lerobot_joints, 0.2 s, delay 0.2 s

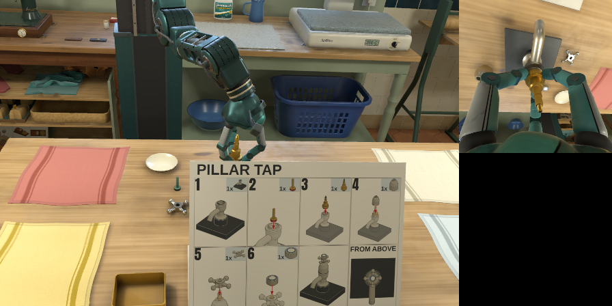R joints -16 33 69 24 -75 130, 579 178 151, 4 -9 -99, -44 -90 7, 28, tips 0 -23 151, 18 10 151, -20 11 151. Torso joints 818. Base. Camera 1394 -32 716, -81 19 -55, 19 98 7
{"j1.pos": -16.5, "j2.pos": 32.9, "j3.pos": 69.2, "j4.pos": 24.2, "j5.pos": -74.7, "j6.pos": 130.0, "grip.pos": 19, "thumb_x.pos": 0.0, "thumb_y.pos": -23.3, "thumb_z.pos": 151.2, "index_x.pos": 18.1, "index_y.pos": 10.5, "index_z.pos": 151.1, "middle_x.pos": -19.7, "middle_y.pos": 11.4, "middle_z.pos": 151.5, "t1.pos": 818.2, "forward.pos": 0.0, "left.pos": 0.0, "turn_left.pos": 0.0}

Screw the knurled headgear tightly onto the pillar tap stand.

{"j1.pos": -20.5, "j2.pos": 31.6, "j3.pos": 71.6, "j4.pos": 3.1, "j5.pos": -66.8, "j6.pos": 167.3, "grip.pos": 9, "thumb_x.pos": 0.0, "thumb_y.pos": -11.7, "thumb_z.pos": 146.2, "index_x.pos": 2.5, "index_y.pos": 1.7, "index_z.pos": 143.1, "middle_x.pos": -2.6, "middle_y.pos": 1.3, "middle_z.pos": 142.5, "t1.pos": 818.3, "forward.pos": 0.0, "left.pos": 0.0, "turn_left.pos": 0.0}
